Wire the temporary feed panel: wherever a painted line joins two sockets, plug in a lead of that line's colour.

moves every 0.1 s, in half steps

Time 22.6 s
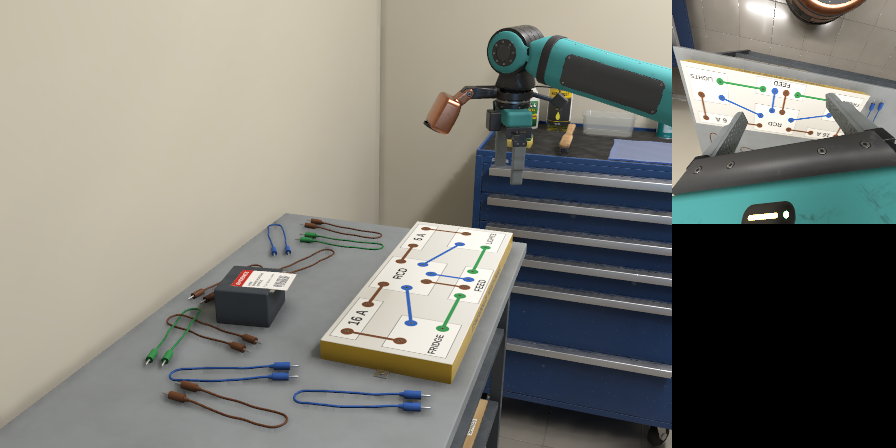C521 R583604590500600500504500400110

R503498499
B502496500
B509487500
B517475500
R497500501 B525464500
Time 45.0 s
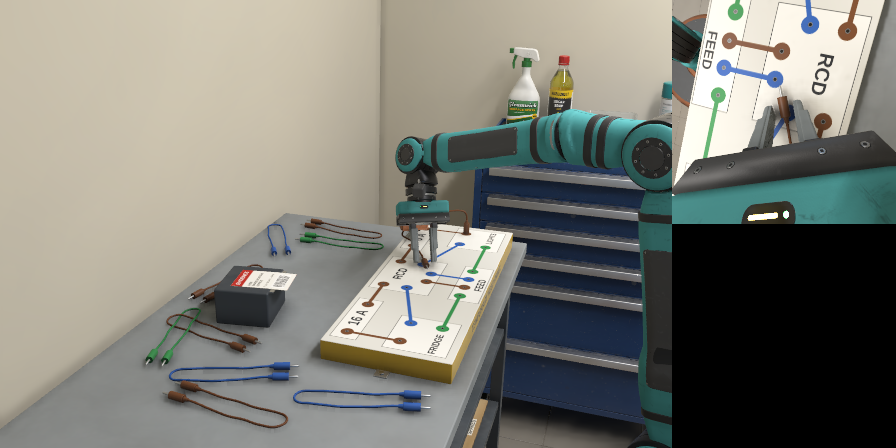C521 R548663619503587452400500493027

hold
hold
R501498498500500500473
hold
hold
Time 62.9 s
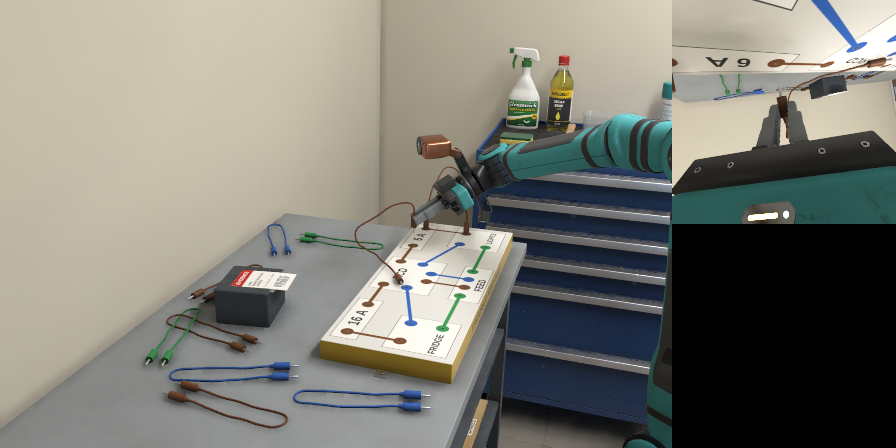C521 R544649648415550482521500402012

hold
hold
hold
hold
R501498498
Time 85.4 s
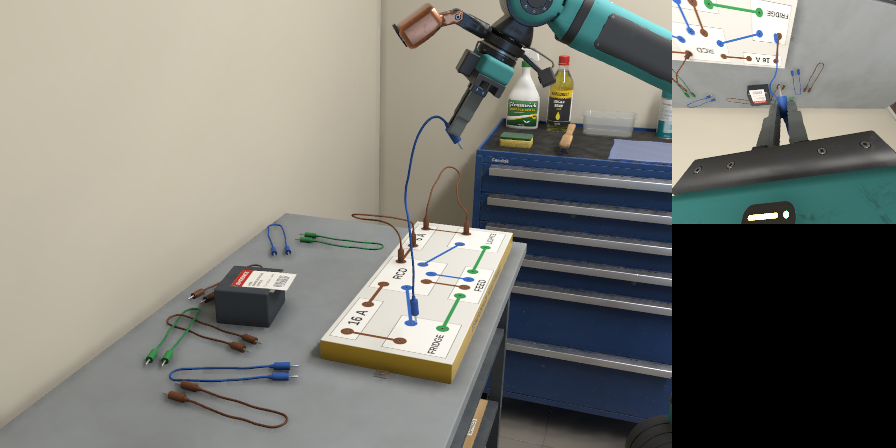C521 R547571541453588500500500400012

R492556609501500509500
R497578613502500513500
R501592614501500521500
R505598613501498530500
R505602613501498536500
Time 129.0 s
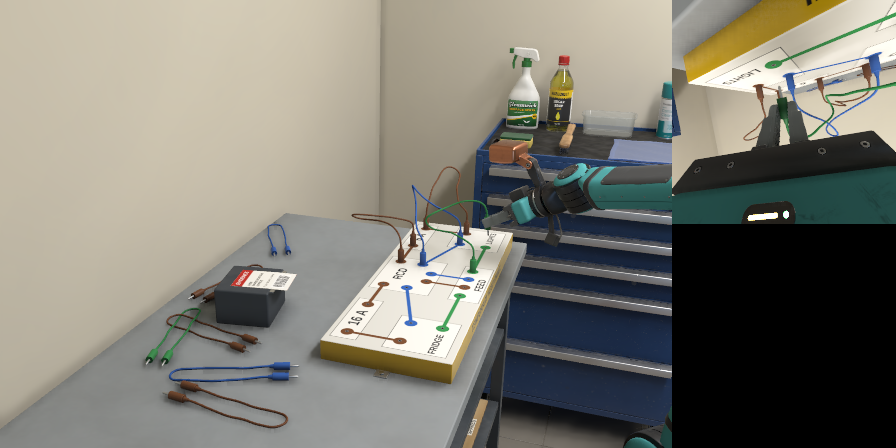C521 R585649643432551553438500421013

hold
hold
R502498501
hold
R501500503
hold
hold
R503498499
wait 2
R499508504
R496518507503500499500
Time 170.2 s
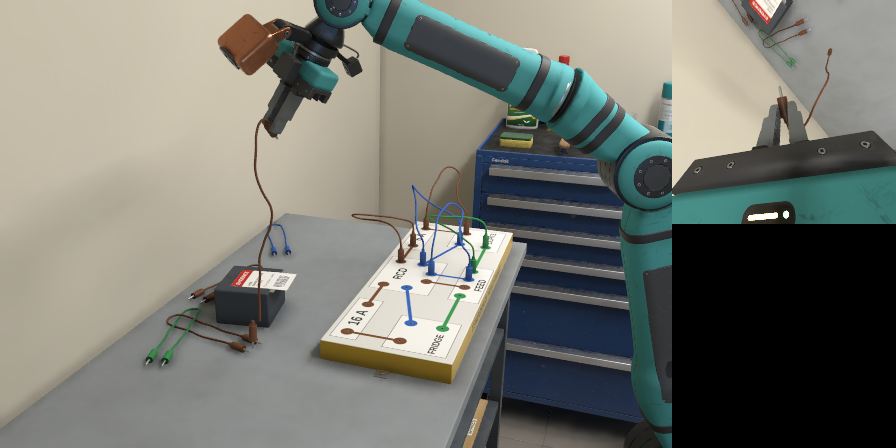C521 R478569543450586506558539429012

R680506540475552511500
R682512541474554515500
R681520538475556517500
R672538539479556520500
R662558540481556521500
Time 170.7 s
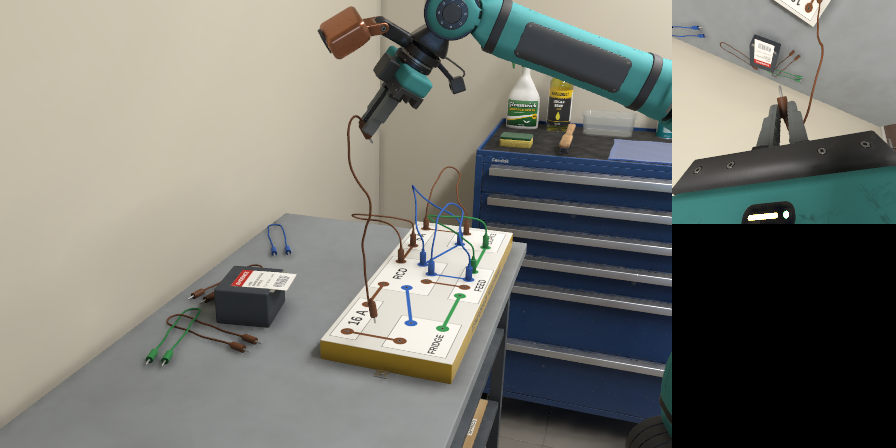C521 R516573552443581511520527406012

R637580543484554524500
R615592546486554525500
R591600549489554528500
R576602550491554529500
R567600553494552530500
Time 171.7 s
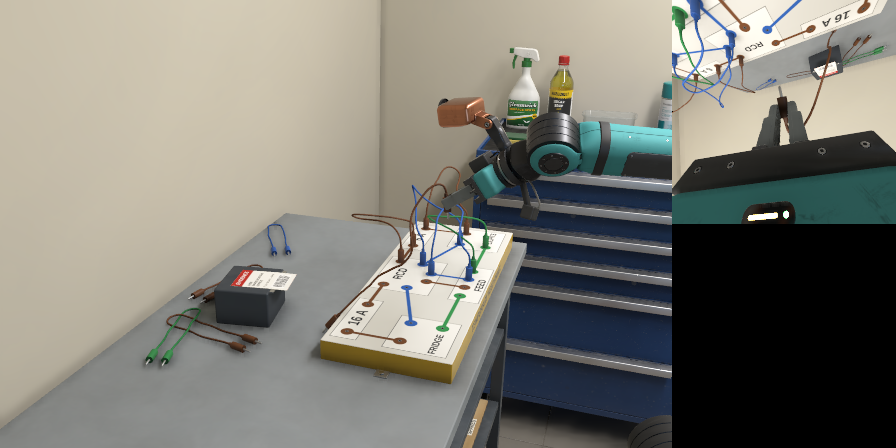C521 R552612573435559548445506417012

R546598566508538521500
R545596567507532517500
R544596565505520510500
R543594560503510505500
R534590545
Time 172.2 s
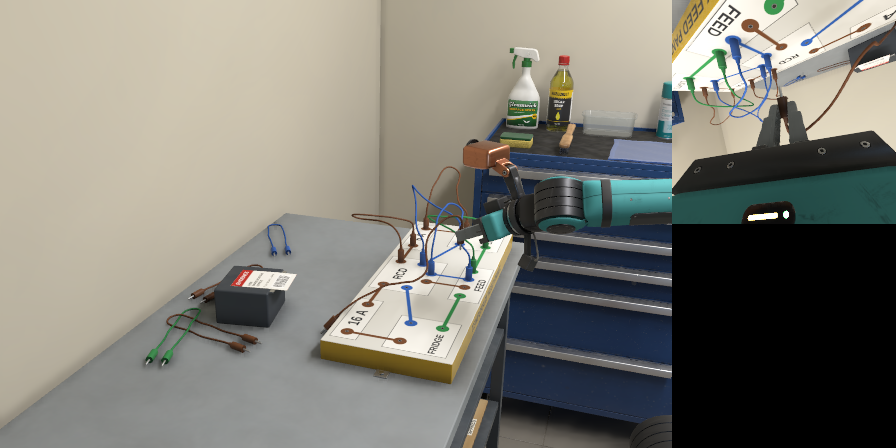C521 R562636588440548564427500432012

R522580528
R510560514
R504542506
R501522503
hold
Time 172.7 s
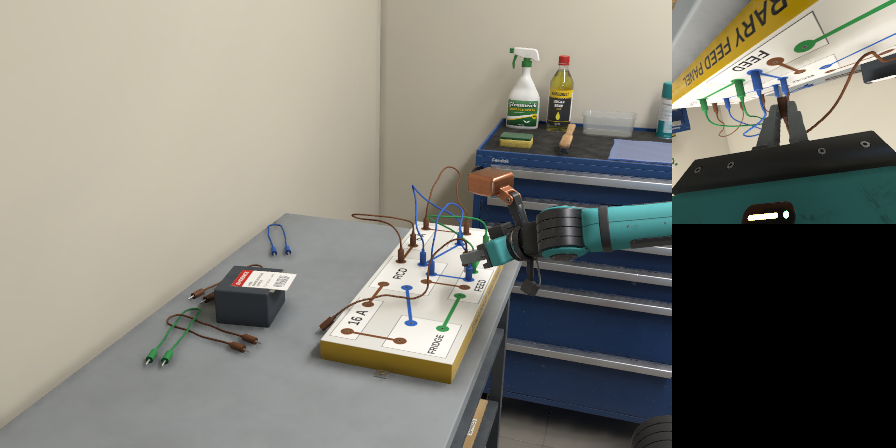C521 R565649592441548565426500433012

hold
hold
R498490499
R493478496
R474458483499500497500
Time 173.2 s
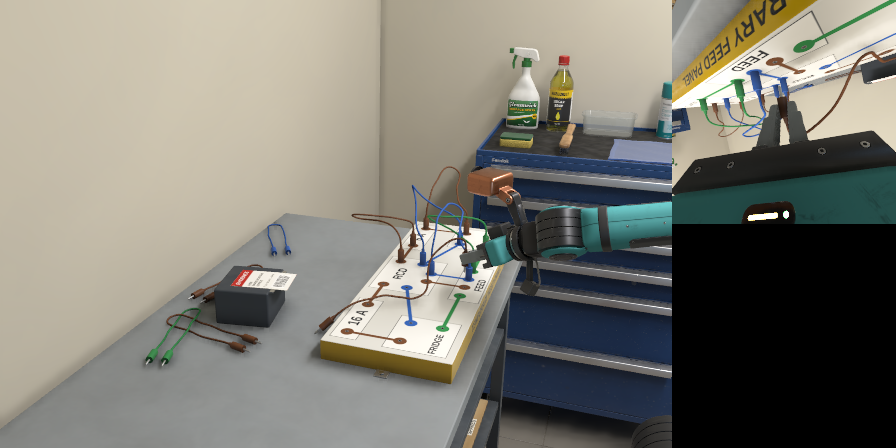C521 R565648592441548565426500433012

R448440466497500497500
R415426445494500494500
R388418425492500493500
R367414410490500492500
R353412402489500490500
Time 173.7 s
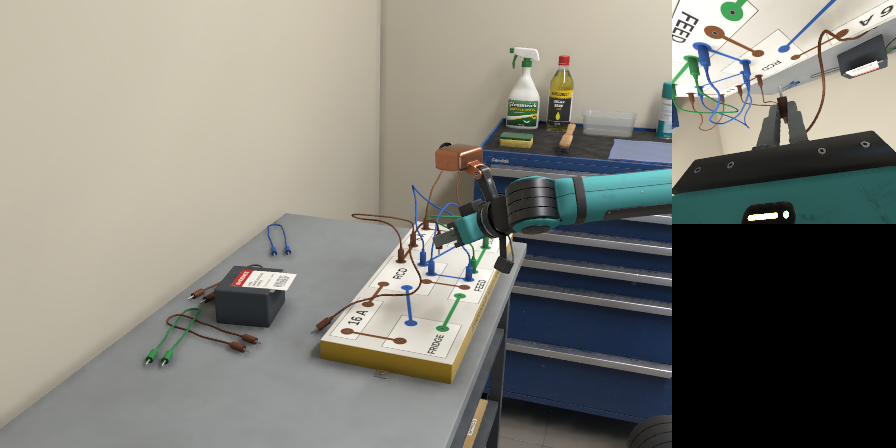C521 R547633580443553563426500433012

R348410398487500489500
R346410397487498489500
R355408402487498489500
R369408411488498492500
R399408429488500492500
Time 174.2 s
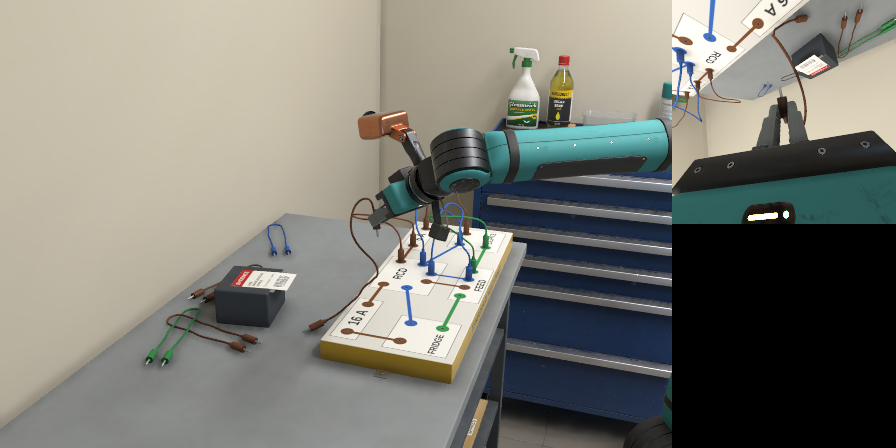C521 R515613558448564557426500433012

R432410450488500492500
R464410474489500490500
R487412489489500490500
R499410496489500490500
R508408494487500489500
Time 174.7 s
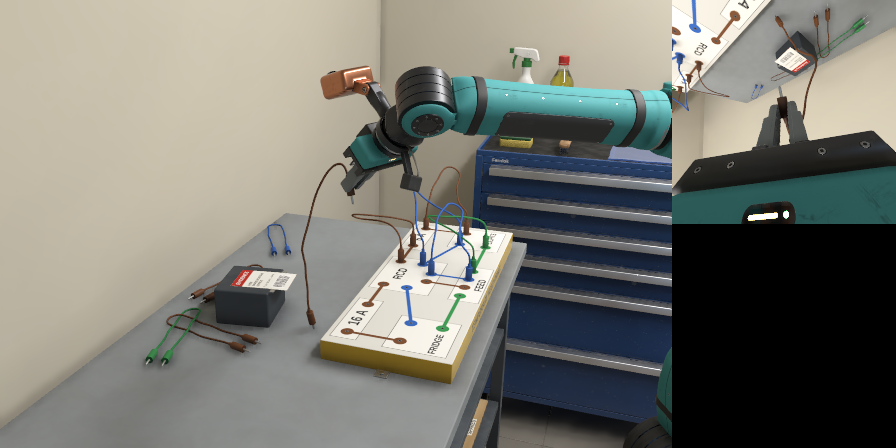C521 R506595551454572551426500433012

R521398486487500489500
R535394476489500490500
R552402462489500490500
R568420453489500490500
R576450447487500489500
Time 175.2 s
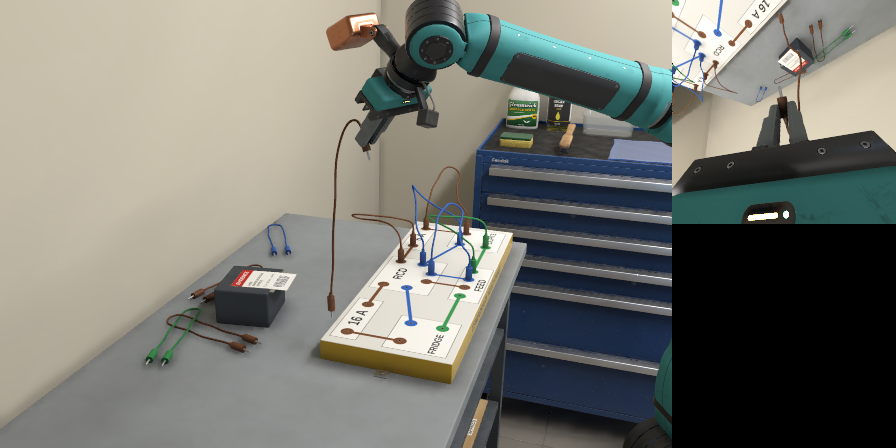C521 R514574545460580544426500433012

R579474444489500490500
R580490442489500490500
R580496442489500490500
R579498444490500491500
R581502444
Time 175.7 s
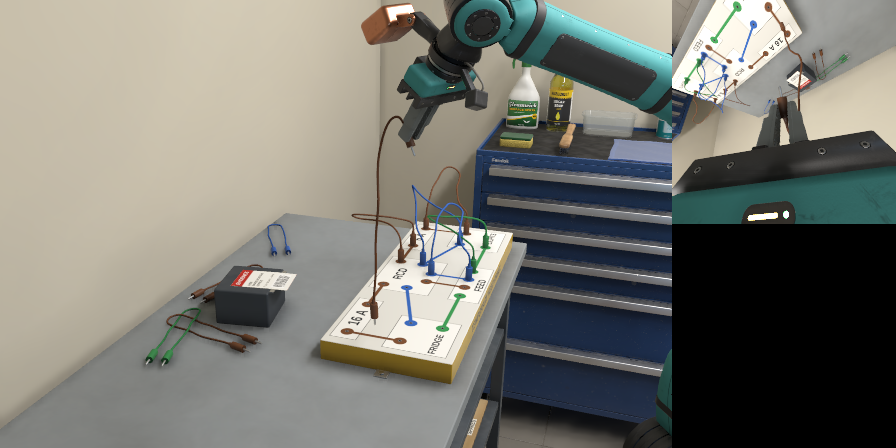C521 R531571533466586538426500433012

R579518450
R578538460
R569562487503500503500
R561582520510500509500
R552596561518500516500
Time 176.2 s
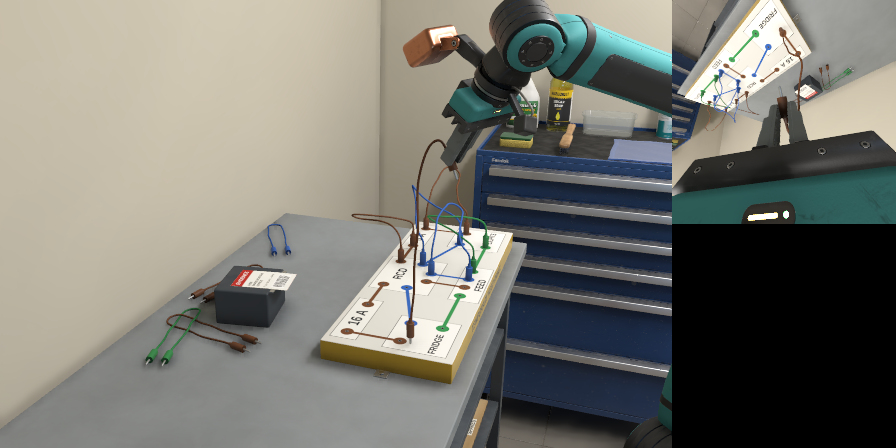C521 R546581527465585539426500433012

R545604595526500523500
R540606616531500527500
R537606624534500530500
R537606626534500530500
R535604625534498530500
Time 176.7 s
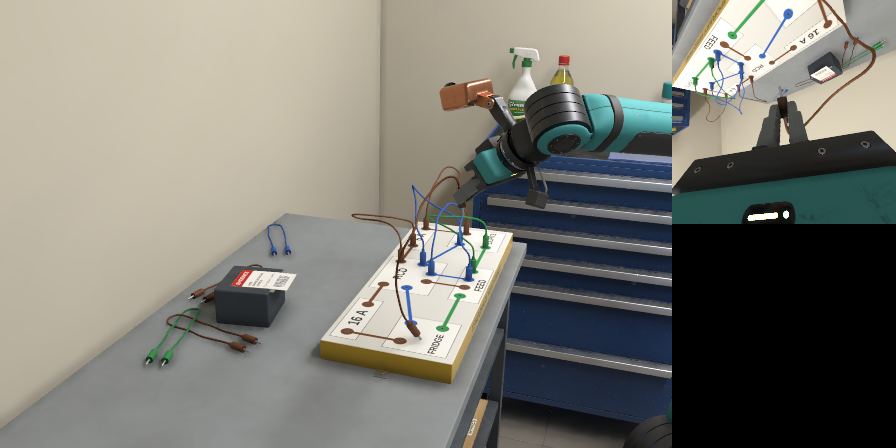C521 R554604551450567555426500433012

R535602625529498526500
R534598621524500523500
R534594614517500514500
R530588607510500508500
R528586600505500504500
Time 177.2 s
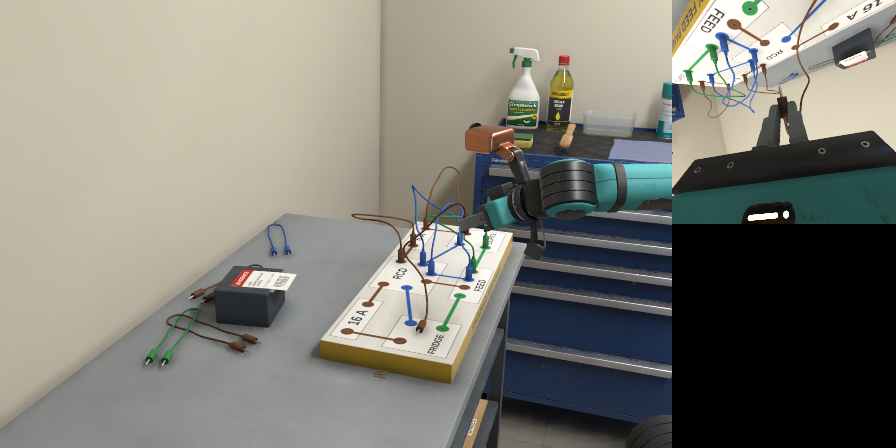C521 R561625576441549564426500432012

R525590592
R521592578
R516588556
R510574535
R505554516
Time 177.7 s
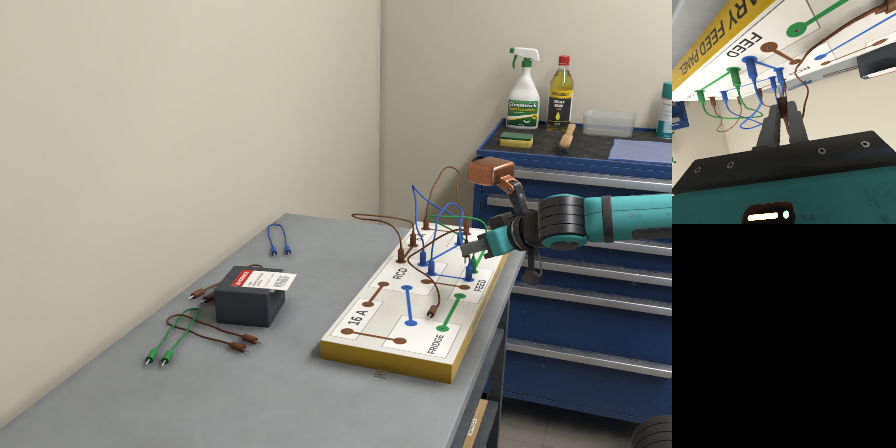C521 R565644591440548565426500432012

R502534507
hold
R499506502
hold
hold
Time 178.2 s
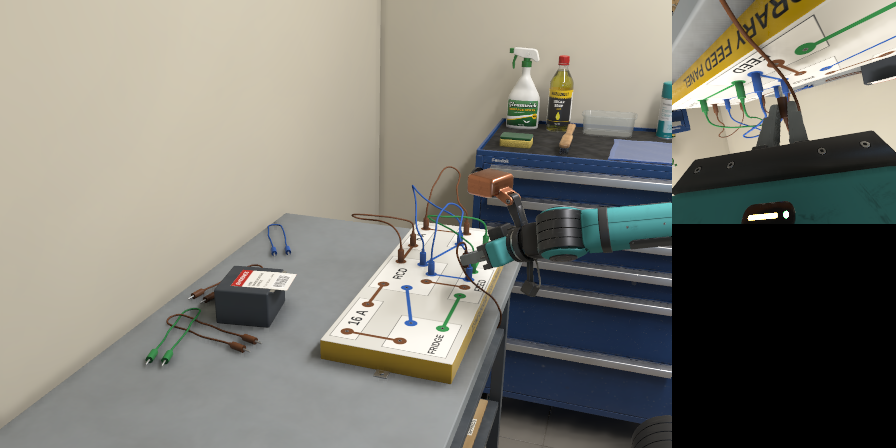C521 R565649592441548565426500432012

hold
hold
hold
hold
hold
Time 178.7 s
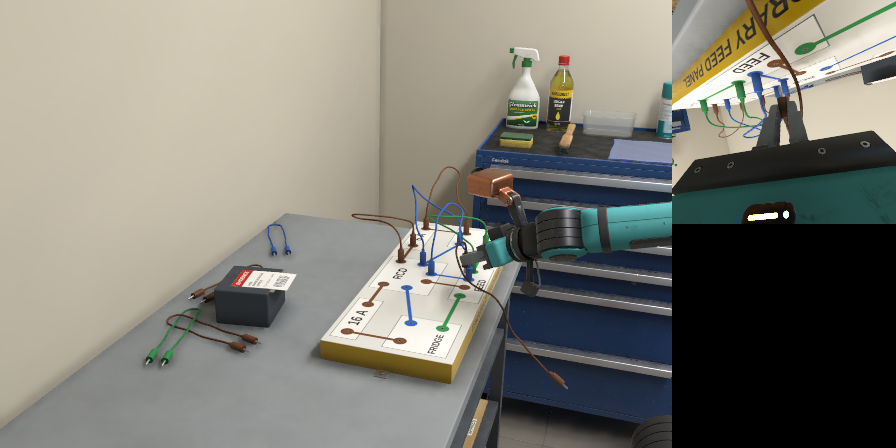C521 R565649592441548565426500433012

hold
hold
hold
hold
hold
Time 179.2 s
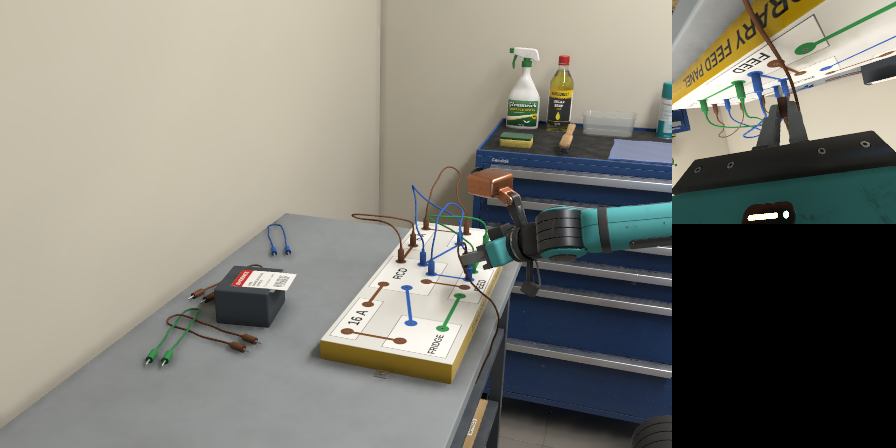C521 R565649592441548565426500432012

hold
hold
hold
hold
hold
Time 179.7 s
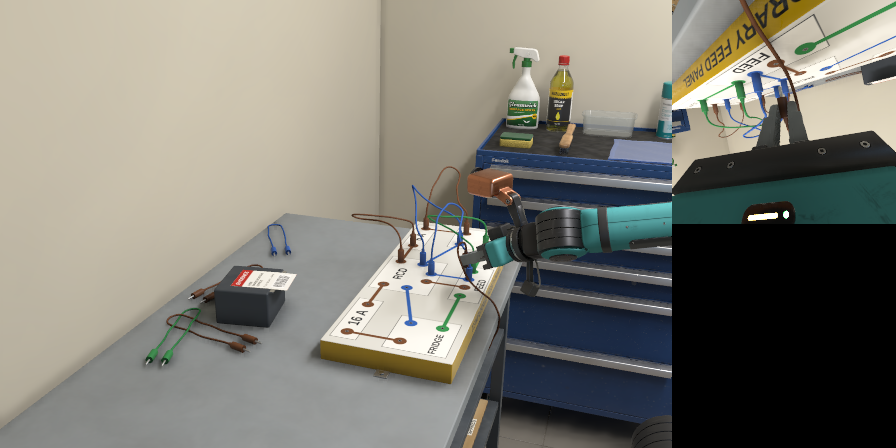C521 R565649592441548565426500432012

hold
hold
hold
hold
hold
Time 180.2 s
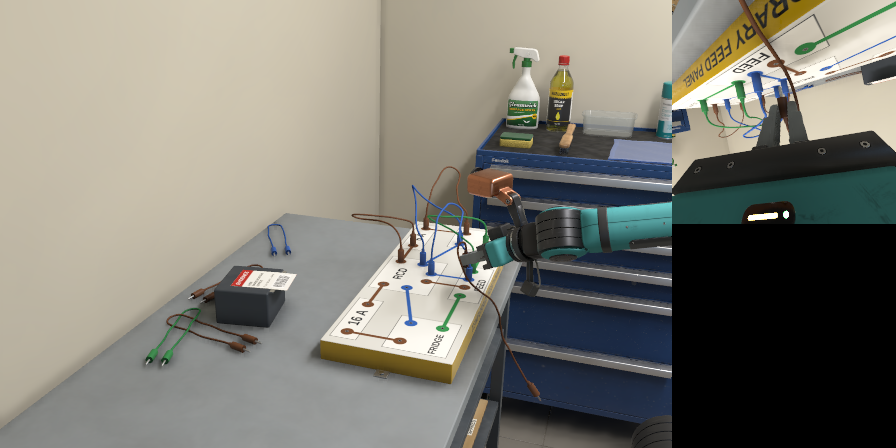C521 R565649592441548565426500432012

hold
hold
hold
hold
hold
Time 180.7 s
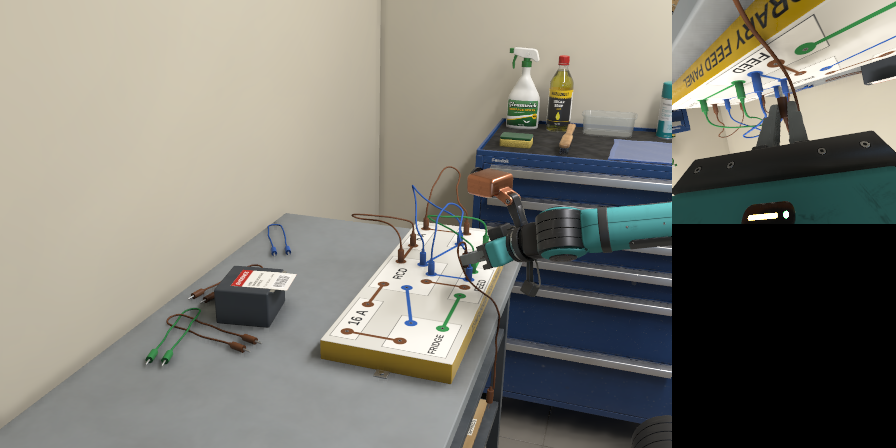C521 R565649592441548565426500432012

hold
hold
hold
hold
hold
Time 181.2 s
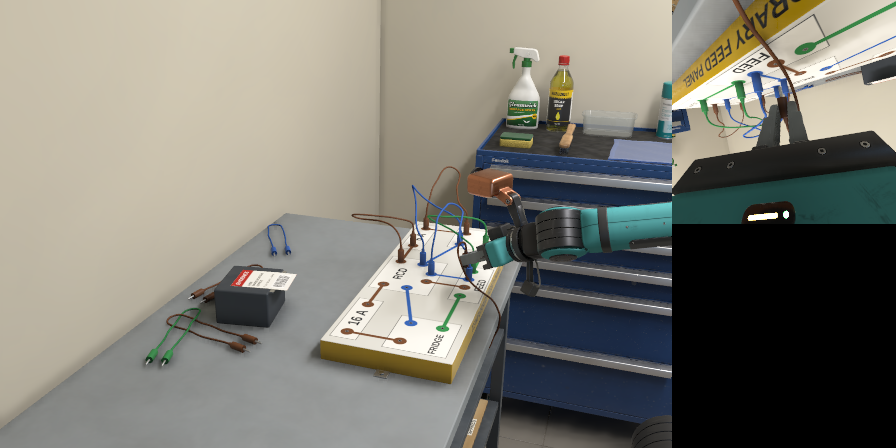C521 R565649592441548565426500432012

hold
hold
hold
hold
hold
